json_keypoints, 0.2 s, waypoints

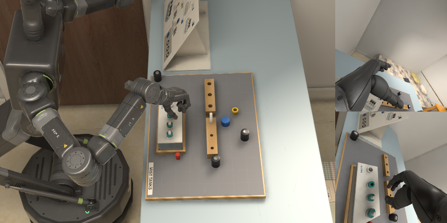R 521 -218 150, 20 -16 -97, 64 77 0, 20, tips 15 29 124, 24 64 125, 7 64 125, -10 40 66, -21 39 59. L 573 214 415, 20 -95 -24, -97 -22 5, 96, tips 15 12 123, 21 -106 124, 4 -106 125, -13 -107 122, -28 -104 102. Base. Camera 558 -1422 1637, -4 63 -77, 100 -2 -7
{"right": {"points": [497.0, -199.2, 266.1, 508.3, -233.9, 150.0, 533.9, -202.9, 150.2], "thumb": [15.0, 29.2, 124.4], "index": [24.0, 64.4, 125.2], "middle": [6.6, 64.5, 125.1], "ring": [-9.9, 40.5, 66.2], "little": [-21.4, 39.1, 59.4]}, "left": {"points": [549.0, 327.8, 443.8, 516.5, 201.2, 417.9, 629.5, 226.6, 411.6], "thumb": [15.0, 12.0, 123.1], "index": [21.1, -105.7, 124.2], "middle": [4.0, -106.2, 125.3], "ring": [-12.6, -106.9, 121.5], "little": [-28.1, -104.4, 102.2]}, "base": [0.0, 0.0, 0.000]}

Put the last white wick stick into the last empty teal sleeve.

{"right": {"points": [542.8, -185.8, 265.8, 557.3, -222.8, 150.8, 582.5, -190.7, 150.9], "thumb": [15.1, 29.2, 124.4], "index": [24.0, 64.6, 125.2], "ring": [-10.1, 40.4, 65.5], "little": [-20.8, 39.2, 58.8]}, "left": {"points": [549.5, 328.0, 443.9, 516.9, 201.3, 417.9, 630.0, 226.7, 411.6]}}
